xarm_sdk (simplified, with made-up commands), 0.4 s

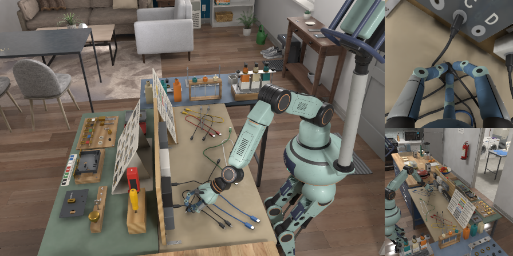R 623 280 883, 70 -4 -71, -4 -100 2, 13, tips 0 -11 147, 16 8 147, -12 9 146. Base. Camera 706 1237 1965, -9 -82 -57, -99 12 -2
arm.set_servo_cartesian([622.8, 280.2, 883.4, 178.8, -44.4, -1.3])
arm.set_gripper_position(78)
arm.move_thumb(0.0, -10.8, 146.7)
arm.move_index(15.6, 8.4, 146.7)
arm.move_middle(-12.0, 9.3, 146.0)
base.move(0.0, 0.0, 0.0)

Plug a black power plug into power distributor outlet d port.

arm.set_servo_cartesian([623.7, 280.4, 881.7, 178.9, -44.6, -1.4])
arm.set_gripper_position(0)
arm.move_thumb(0.0, 1.1, 141.3)
arm.move_index(1.0, 0.4, 139.2)
arm.move_middle(-0.4, 0.3, 139.4)
